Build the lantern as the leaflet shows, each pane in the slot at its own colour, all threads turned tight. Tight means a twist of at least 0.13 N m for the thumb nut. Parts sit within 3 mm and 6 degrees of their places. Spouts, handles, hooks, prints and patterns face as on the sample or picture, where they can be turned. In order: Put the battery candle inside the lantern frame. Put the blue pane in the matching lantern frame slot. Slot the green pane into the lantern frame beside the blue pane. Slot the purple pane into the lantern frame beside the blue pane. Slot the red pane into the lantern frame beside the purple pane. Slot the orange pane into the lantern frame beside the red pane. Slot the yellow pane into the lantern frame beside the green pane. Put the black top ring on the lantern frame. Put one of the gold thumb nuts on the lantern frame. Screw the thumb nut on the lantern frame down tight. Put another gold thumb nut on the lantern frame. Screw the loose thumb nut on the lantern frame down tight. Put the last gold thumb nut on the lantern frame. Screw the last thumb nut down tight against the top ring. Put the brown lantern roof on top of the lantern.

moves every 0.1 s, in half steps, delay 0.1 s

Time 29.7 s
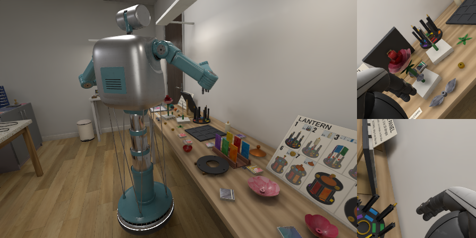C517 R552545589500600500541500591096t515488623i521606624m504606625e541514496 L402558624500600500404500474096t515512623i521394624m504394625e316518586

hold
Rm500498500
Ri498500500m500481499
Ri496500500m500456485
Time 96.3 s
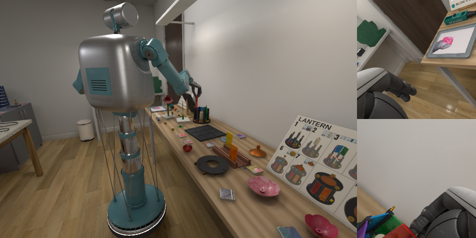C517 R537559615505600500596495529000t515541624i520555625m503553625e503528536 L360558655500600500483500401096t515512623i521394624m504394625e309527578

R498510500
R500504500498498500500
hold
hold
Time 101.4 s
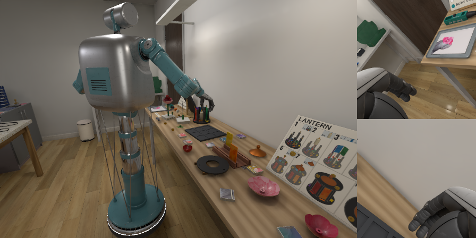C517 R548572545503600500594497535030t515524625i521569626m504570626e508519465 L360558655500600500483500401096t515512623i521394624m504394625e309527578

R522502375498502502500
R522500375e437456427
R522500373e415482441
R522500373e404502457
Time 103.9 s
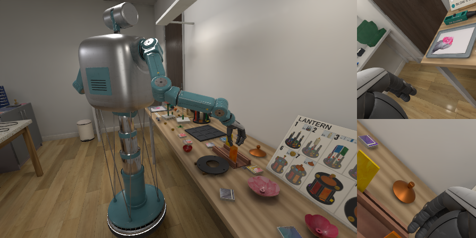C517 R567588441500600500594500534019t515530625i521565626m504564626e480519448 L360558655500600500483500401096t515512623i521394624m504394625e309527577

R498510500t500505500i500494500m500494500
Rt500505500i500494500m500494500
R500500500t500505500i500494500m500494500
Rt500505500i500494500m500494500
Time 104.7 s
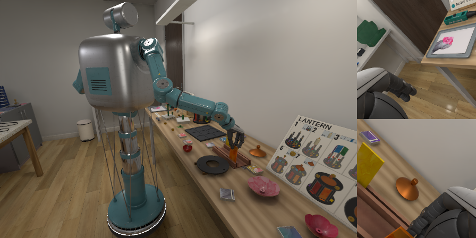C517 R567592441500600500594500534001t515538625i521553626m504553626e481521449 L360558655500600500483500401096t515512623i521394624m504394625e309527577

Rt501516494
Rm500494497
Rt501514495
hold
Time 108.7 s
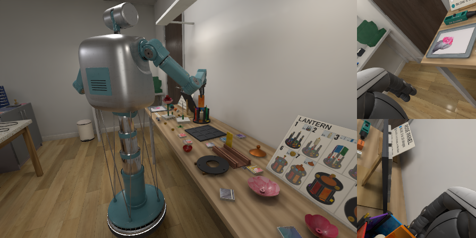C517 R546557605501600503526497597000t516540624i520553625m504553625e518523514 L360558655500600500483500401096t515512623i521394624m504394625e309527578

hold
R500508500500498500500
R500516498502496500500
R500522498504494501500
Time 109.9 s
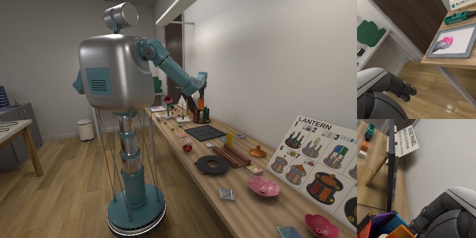C517 R546561605500600505522495597000t516540624i521554625m504554625e517525513 L360558655500600500483500401096t515512623i521394624m504394625e309527578

R500506500
R500508500
R500510500
R500512500
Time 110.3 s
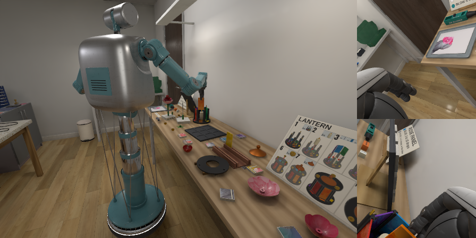C517 R546562605500600505522495597000t516540624i521554625m504554625e517525513 L360558655500600500483500401096t515512623i521394624m504394625e309527578

R500500500
hold
hold
hold
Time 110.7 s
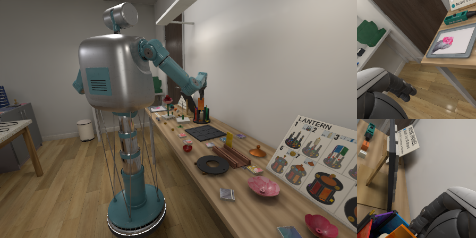C517 R546562605500600505522495597000t516540624i521554626m504554625e517525513 L360558655500600500483500401096t515512623i521394624m504394625e309527578

hold
hold
R500498500504500499500
R500494498508500499500
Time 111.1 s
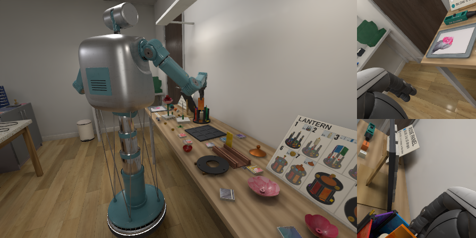C517 R546562605500600505522495597000t516540624i521554626m504554625e517525513 L360558655500600500483500401096t515512623i521394624m504394625e309527578

R500494498508500497500
R500498498506500499500
R500500500504500499500
hold
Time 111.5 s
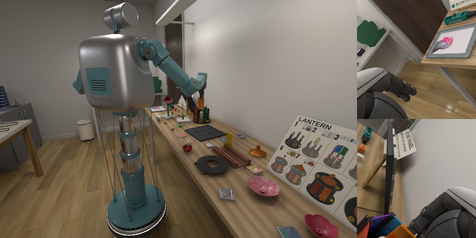C517 R546561605502599510522490597000t516540624i521554626m504554625e516526511 L360558655500600500483500401096t515512623i521394624m504394625e309527578

hold
hold
R500500498502498500500
R500502500
R500506500
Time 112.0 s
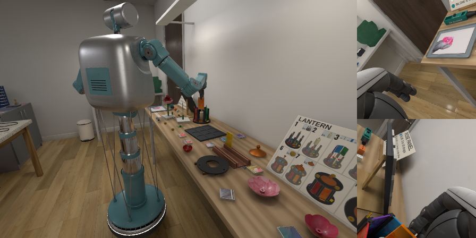C517 R546561605502599511522489597000t516540624i521554626m504554625e516526510 L360558655500600500483500401096t515512623i521394624m504394625e309527578

R500510500
R500512500
R500510500
R500506500
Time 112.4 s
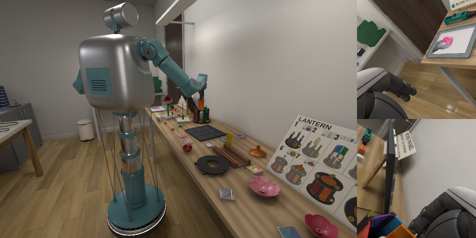C517 R546563605502599512521488597000t516540624i521554626m504554625e516526510 L360558655500600500483500401096t515512623i521394624m504394625e309527578

hold
hold
hold
R500518500
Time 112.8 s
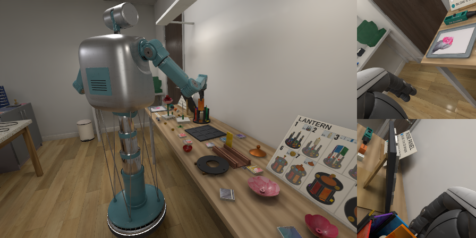C517 R546564605502599512521488597000t516540624i521554626m504554625e516526510 L360558655500600500483500401096t515512623i521394624m504394625e309527578

R500540500
R500554500t501514495i499490495m501494497
R500558500
R500560500
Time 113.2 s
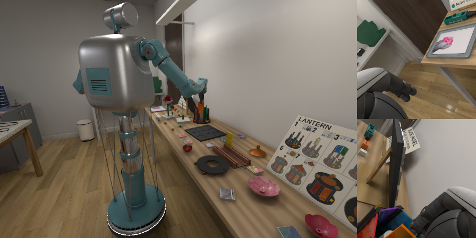C517 R546572605502599512521488597000t516540624i521554625m504554625e514528510 L360558655500600500483500401096t515512623i521394624m504394625e309527578

R502558500
R500556500
R500552500
R500540500
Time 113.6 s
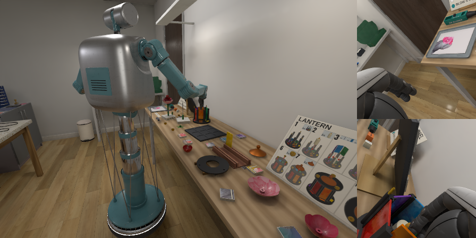C517 R546584605502599511521488597000t516540624i521554625m504554625e511530512 L360558655500600500483500401096t515512623i521394624m504394625e309527578

R500526500
R500514500
hold
R500500500498500500500
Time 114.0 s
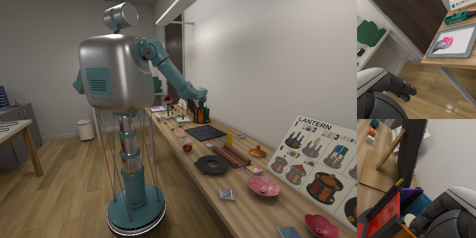C517 R546589605502599512521488597000t516540624i521554625m504553625e510531514 L360558655500600500483500401096t515512623i521394624m504394625e309527578

hold
hold
R500502500t501507498i500495499m500497499 L500476500
Rt500499500i500499500m500499500 L500452500
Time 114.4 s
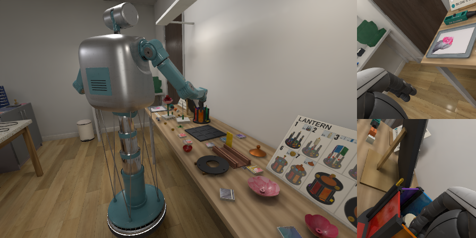C517 R546589605502599511521489597000t516540624i521554625m504553625e510531514 L360558655500600500483500401096t515512623i521394624m504394625e309527578

Ri500501500m500501500 L500444500
R500500500t500499500i500502500m500502500 L502454500
Rt500499500i500503500m500503500 L500472500
R502494500t500498500i500503500m500503500 L500490500
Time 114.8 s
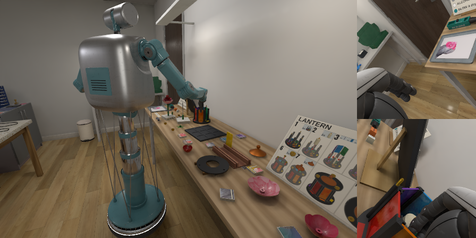C517 R546589605502599511521489597003t516538624i521556625m504555626e510531514 L360547655500600500483500401096t515512623i521394624m504394625e308525581

R502476500498500500500t500491500i500508500m500509500 L500498500
R500454500494500501500t500488500i500512500m500513500
R500430502488500502500
R501416504486500502500t499494500
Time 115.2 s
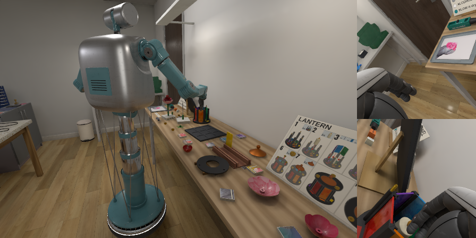C517 R547585605501600509521491597018t516530624i521563625m504564625e511530513 L360547655500600500483500401096t515512623i521394624m504394625e308524582

R500426502488500502500
R500448502492500501500
R500474500
hold
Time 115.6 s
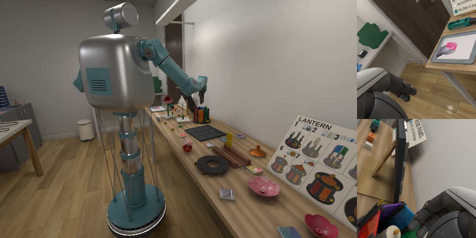C517 R547569605500600500521499598029t515525624i521569625m504570626e516526515 L360547655500600500483500401096t515512623i521394624m504394625e308524582

R500500500
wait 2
B500500499
B501499495
B501498488
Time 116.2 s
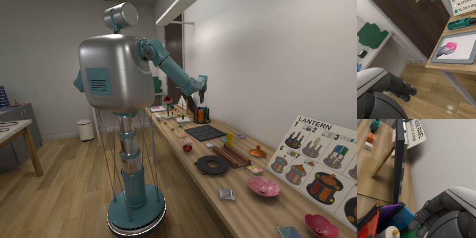C517 R547569605500600500521500598030t515525624i521569625m504570626e516525515 L360547655500600500483500401096t515512623i521394624m504394625e308524582

B502497482
B502496476
L500500500 B503495471
B503494465
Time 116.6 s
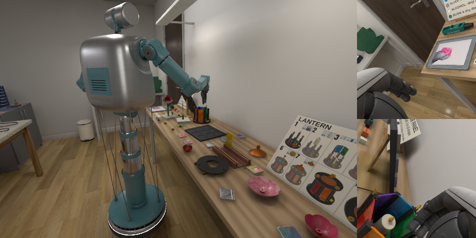C517 R552569598500600500526500596030t515525624i521569625m504570626e517525510 L369547657500600500478500402096t515512623i521394624m504394625e313524587

B504494459
B504493454
B505492449
B505491444
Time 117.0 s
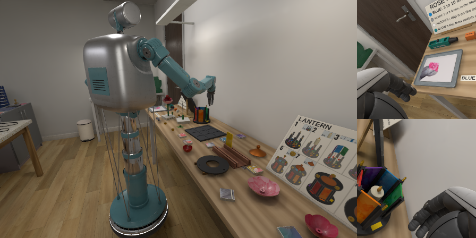C517 R563569580500600500538500593030t515525624i521569625m504570626e518525497 L388547661500600500466500406096t515512623i521394624m504394625e324524598

B505490439
B505489436
B506488432
B507488428
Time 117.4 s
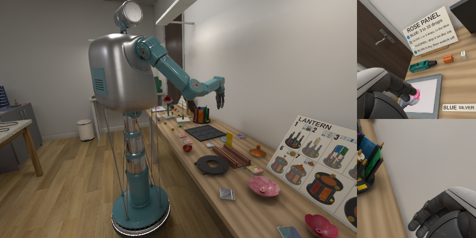C517 R574569555500600500552500586030t515525624i521569625m504570626e516525477 L414547662500600500452500412096t515512623i521394624m504394625e344524612

B507488425
B507487423
B507487420
B507487418
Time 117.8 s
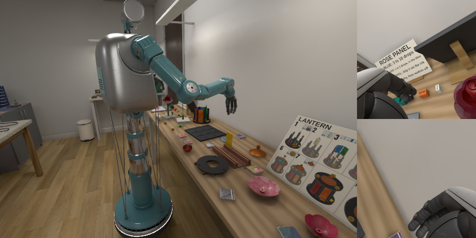C517 R583569518500600500569500572030t515525624i521569625m504570626e509525454 L450547657500600500434500425096t515512623i521394624m504394625e372524624

B507486417
B507486416
B507486415
B507486415
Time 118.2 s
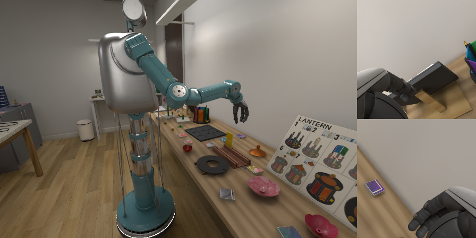C517 R582569468500600500587499550030t515525624i521569625m504570626e495525430 L493547639500600500416500446096t515512623i521394624m504394625e405524629

B507486415
B507486416
B507486417
B507486419
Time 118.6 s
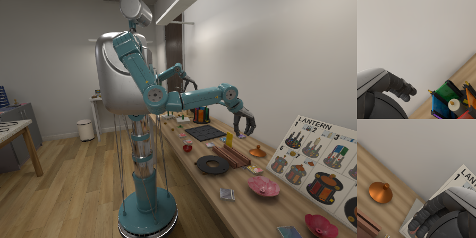C517 R569569425500600500597499526030t515525624i521569625m504570626e475525411 L527547613499600500405500470096t515512623i521394624m504394625e439524626

B507487421
B507487423
B507488426
B506489429
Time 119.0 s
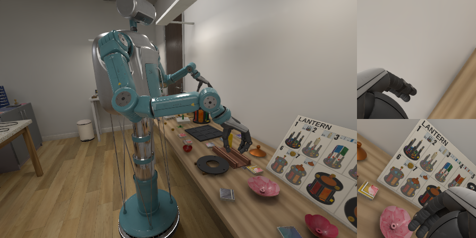C517 R547569389501600500600499502030t515525624i521569625m504570626e452525397 L552547581500600500400500494096t515512623i521394624m504394625e469524615

B506489433
B505489437
B505490441
B505491445
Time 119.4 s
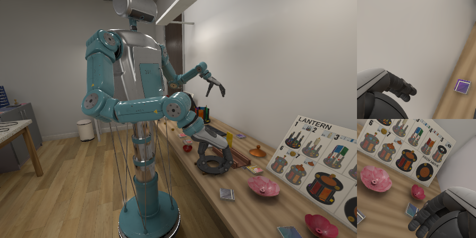C517 R522569363501600500598499481030t515525624i521569625m504570626e430525391 L566547550500600500401500514096t515512623i521394624m504394625e492524601

B505492450
B504493456
B503494462
B503495467
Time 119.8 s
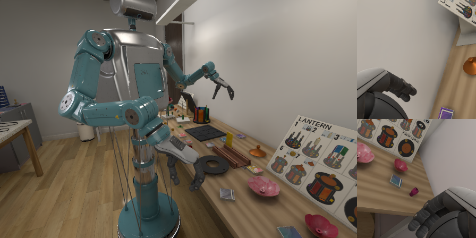C517 R500569347501600500594499466030t515525624i521569625m504570626e414525389 L572547525500600500404500529096t515512623i521394624m504394625e507524587

B503496472
B502496478
B502497484
B501498490
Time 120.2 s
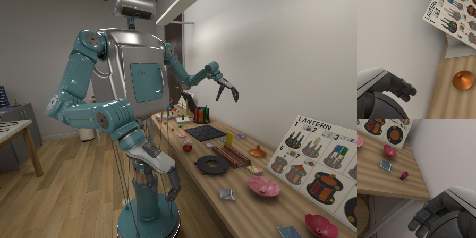C517 R486569340500600500591500458030t515525624i521569625m504570626e404525389 L574547511500600500407500538096t515512623i521394624m504394625e515524578

hold
hold
hold
hold
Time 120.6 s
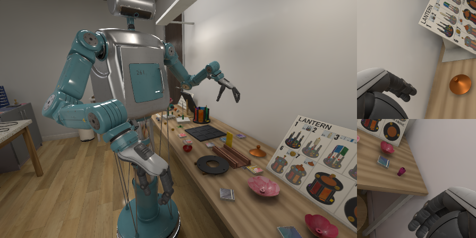C517 R483569338500600500590500457030t515525624i521569625m504570626e403525389 L574547508500600500408500539096t515512623i521394624m504394625e516524576

hold
R485492509500508500500 L500510490500492500500t500498501i500502501m500503500
R467480520500516500500 L500522478500482500500t500492501i500508501m500508500
R446468531500524500500 L498536464500472500500t500489501i500511501m500512500
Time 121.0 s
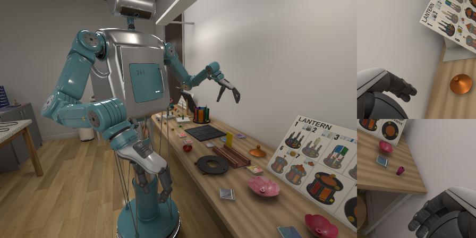C517 R481568340500600500588500453030t515525624i521569625m504570626e401525389 L574548507500600500407500536096t515511624i521396625m504395625e516525575

R430460540500532500500 L498546452500462500500t500488500i500513500m500512500
R420454545502538500500 L498556439500454500500t500488500i500511500m500512500
R417452548502540502500 L499562433500448498500t500488500i500511500m500512500
R420462545500538502500 L499566429500446498500t500486500i500512500m500512500
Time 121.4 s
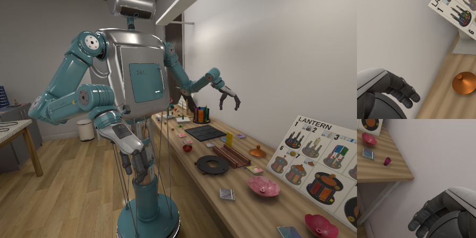C517 R469560347501600500577499437030t515525624i521569625m504570626e386527394 L574557498499600500401499512073t515497624i521410625m504409625e515533561

R428478542500534502500 L499566431500448500500t500487500i500511500m500512500
R452504528502522502500 L498570439502456500500t500489500i500512500m500512500
R478524514502510502500 L500572451502464498500t500491500i500505500m500510500
R494522503 L499564472500478498500t500498500i500506500m500505500
